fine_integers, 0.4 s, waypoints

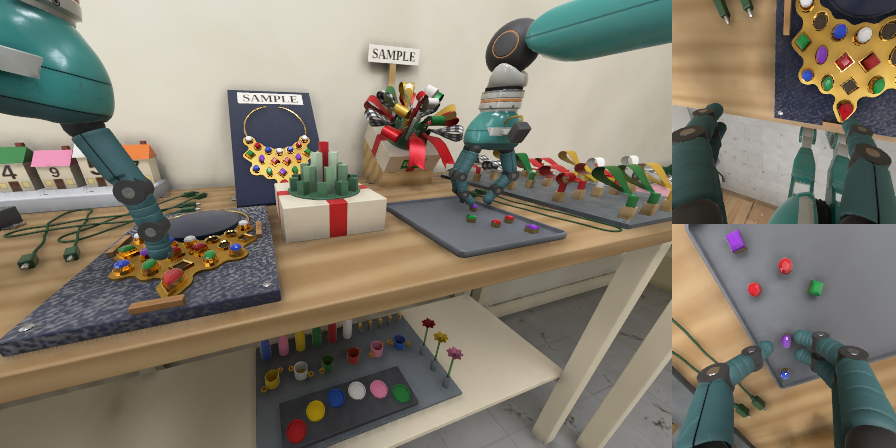R 543 -410 884, 0 0 -100, 31 95 0, 22, tips 0 -20 145, 12 19 146, -12 19 146. L 411 143 933, 0 25 -97, 2 -97 -25, 126, tips 0 76 145, 12 -74 147, -12 -74 147. Base. Head -16 23. Camera 193 -26 1010, 89 -26 -38, -28 -96 0
54269,-41025,88411,4930,30984,-18,2205,0,-2033,14497,1152,1883,14641,-1151,1880,14633,41140,14332,93299,-28877,-333,21,12610,0,7554,14510,1152,-7407,14654,-1152,-7407,14654,0,0,0,-2808,3932

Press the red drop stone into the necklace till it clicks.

54303,-41266,87764,4525,31047,-20,2243,0,-2042,14494,1152,1943,14638,-1151,1899,14617,41135,14324,93306,-28875,-333,20,12610,0,7556,14506,1151,-7409,14653,-1151,-7409,14653,8,-6,-3,-2806,3932
